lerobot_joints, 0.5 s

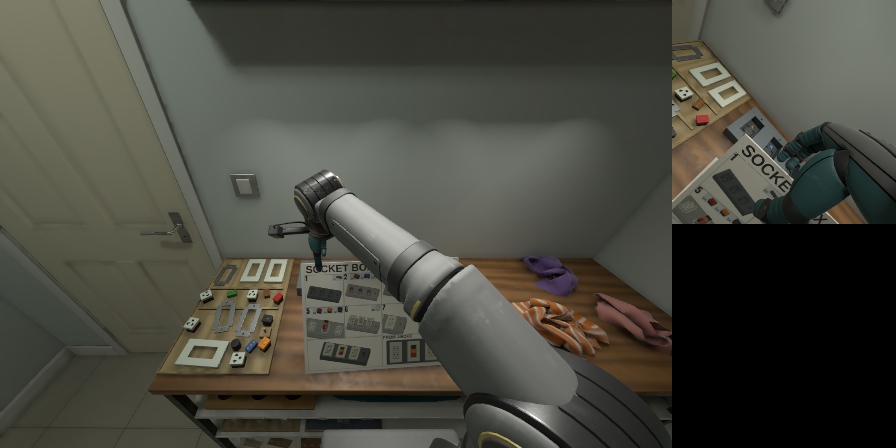R joints -43 -4 -8 91 -17 69 36, 405 195 319, -15 0 -99, 99 2 -15, 45, tips 13 12 105, 18 69 106, 3 70 105. Torso joints 536. Base. Camera 27 159 677, 82 0 -57, 0 -100 0
{"j1.pos": -42.5, "j2.pos": -4.1, "j3.pos": -8.3, "j4.pos": 91.1, "j5.pos": -16.8, "j6.pos": 69.3, "j7.pos": 35.7, "grip.pos": 55, "thumb_x.pos": 12.8, "thumb_y.pos": 12.3, "thumb_z.pos": 104.6, "index_x.pos": 17.7, "index_y.pos": 68.9, "index_z.pos": 105.6, "middle_x.pos": 3.5, "middle_y.pos": 69.9, "middle_z.pos": 105.3, "t1.pos": 536.2, "forward.pos": 0.0, "left.pos": 0.0, "turn_left.pos": 0.0}

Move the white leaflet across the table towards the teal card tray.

{"j1.pos": -25.5, "j2.pos": 10.3, "j3.pos": -22.6, "j4.pos": 74.6, "j5.pos": 3.9, "j6.pos": 79.5, "j7.pos": 0.6, "grip.pos": 54, "thumb_x.pos": 12.8, "thumb_y.pos": 11.2, "thumb_z.pos": 104.6, "index_x.pos": 17.7, "index_y.pos": 67.3, "index_z.pos": 105.5, "middle_x.pos": 3.5, "middle_y.pos": 67.9, "middle_z.pos": 105.3, "t1.pos": 536.1, "forward.pos": 0.0, "left.pos": -0.1, "turn_left.pos": 0.0}
